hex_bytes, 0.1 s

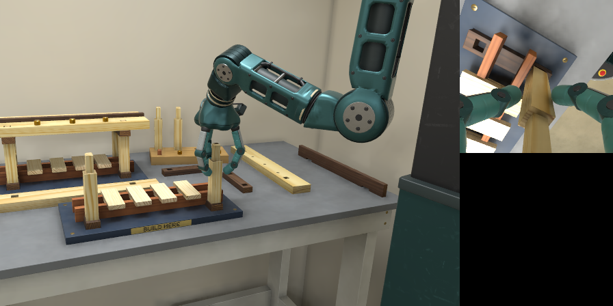R -19 311 934, -1 100 -1, 42 0 -91, 35, tips 0 -26 152, 22 13 152, -22 13 152. Base. Camera 425, 1 28 96, 100 -5 0

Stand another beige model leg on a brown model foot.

7FF8017B5800800800C3B800800800800800800800800800800800800
